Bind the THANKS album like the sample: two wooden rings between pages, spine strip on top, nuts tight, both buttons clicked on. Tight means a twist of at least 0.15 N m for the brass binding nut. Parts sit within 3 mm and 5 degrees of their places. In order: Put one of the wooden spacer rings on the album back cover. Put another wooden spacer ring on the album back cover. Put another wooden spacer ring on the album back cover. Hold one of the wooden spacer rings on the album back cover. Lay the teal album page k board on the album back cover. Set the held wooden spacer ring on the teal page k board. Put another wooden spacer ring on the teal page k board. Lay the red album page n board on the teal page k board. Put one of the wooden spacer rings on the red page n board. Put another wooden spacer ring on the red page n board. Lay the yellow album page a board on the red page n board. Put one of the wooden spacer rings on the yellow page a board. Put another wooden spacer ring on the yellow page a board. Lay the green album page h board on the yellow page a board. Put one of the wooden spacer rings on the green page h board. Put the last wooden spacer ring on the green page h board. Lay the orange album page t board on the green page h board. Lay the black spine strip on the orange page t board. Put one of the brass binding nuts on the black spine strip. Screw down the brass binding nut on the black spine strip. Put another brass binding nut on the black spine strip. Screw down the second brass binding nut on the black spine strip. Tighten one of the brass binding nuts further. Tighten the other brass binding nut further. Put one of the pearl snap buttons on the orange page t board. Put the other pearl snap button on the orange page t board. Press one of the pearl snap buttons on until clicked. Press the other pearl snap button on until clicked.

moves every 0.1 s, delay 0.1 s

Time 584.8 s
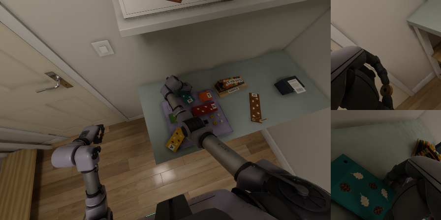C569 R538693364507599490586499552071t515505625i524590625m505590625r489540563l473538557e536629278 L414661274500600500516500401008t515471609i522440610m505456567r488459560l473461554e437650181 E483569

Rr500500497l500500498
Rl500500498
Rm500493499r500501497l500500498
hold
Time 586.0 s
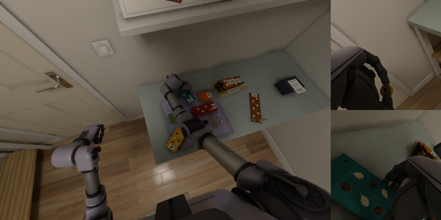C569 R538686364506599491586499552071t515504625i524590625m505590625r488543556l472539552e536631276 L414661274500600500516500401008t515471609i522440610m505456567r488459560l473461554e437650181 E483569

R500456499506500503500
R501460499507500504500
R501471499505500503500
R501485500
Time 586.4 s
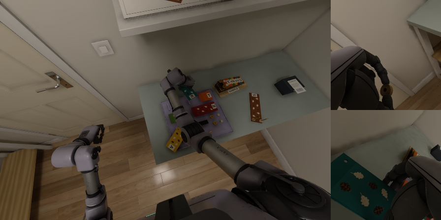C569 R538670364501600500586499552071t515504625i524590625m505590625r488543555l472540551e536634272 L414661274500600500516500401008t515471609i522440610m505456567r488459560l473461554e437650181 E483569

R500494500501500500500
hold
hold
B500499500
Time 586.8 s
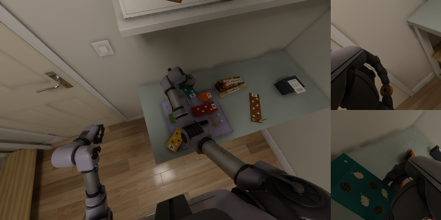C569 R538669363501600501586499552071t515504625i524590625m505590625r488543555l472540551e536634272 L414661274500600500516500401008t515471609i522440610m505456567r488459560l473461554e437650181 E483569

Lt500497498i500502499m500501501r500500501 B500491500
B500476500
B500459499
B500447499
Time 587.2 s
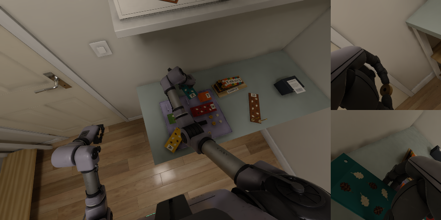C569 R540668363501600501587499550071t515504625i524590625m505590625r488543555l472540551e536633272 L414660276500600500514500401007t515470608i522439610m505457568r488459560l473461554e436649183 E483569

B500445499
B500450499
B500462499
B500478500
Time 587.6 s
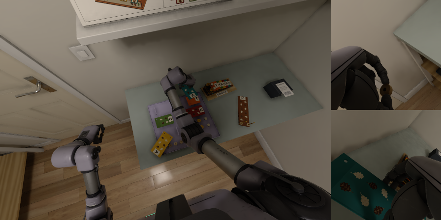C569 R541667365501600501586499551071t515504625i524590625m505590625r488543555l472540551e538633273 L416660276500600500515500401007t515470608i522439610m505457568r488459560l473461554e438649183 E483569

hold
hold
hold
hold
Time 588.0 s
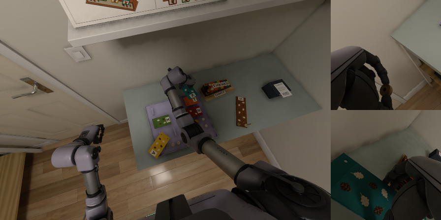C569 R541665361501600501586499550071t515504625i524590625m505590625r488543555l472540551e538630269 L415657273500600500514500401007t514470608i522439610m505457568r488459560l473461554e438646180 E483569

hold
hold
R501500500500499500500
R510500498500494500500
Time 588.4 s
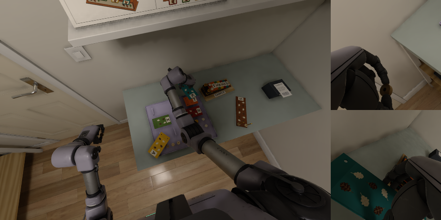C569 R542665361501600501586499551071t515504625i524590625m505590625r488543555l472540551e538630269 L416657273500600500514500401007t514470608i522439610m505457568r488459560l473461554e438646180 E483569

R520500496500488500500
R532501494500482500500
R540500493500477500500
R546500492500473500500
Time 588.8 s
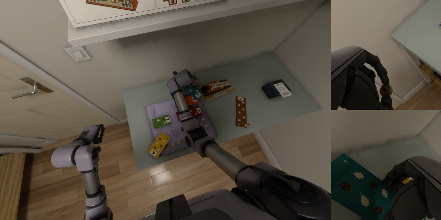C569 R553665359501600501572499569071t515504625i524590625m505590625r488543555l472540551e548637263 L416657273500600500514500401007t514470608i522439610m505457568r488459560l473461554e438646180 E483569

R548500492500471500500
R549500492500471500500
R549499492500471500500 Lt501498500i500504498
R547499491500471500500
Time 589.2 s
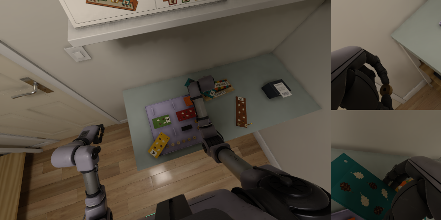C569 R575665355500600501534499594071t515504625i524590625m505590625r488543555l472540551e574643256 L416657273500600500514500401007t515470608i522440610m505457568r488459560l473461554e437646180 E483569

R547500491499471500500
R549500491499471500500
R549500492500472501500
R548500492500471501500
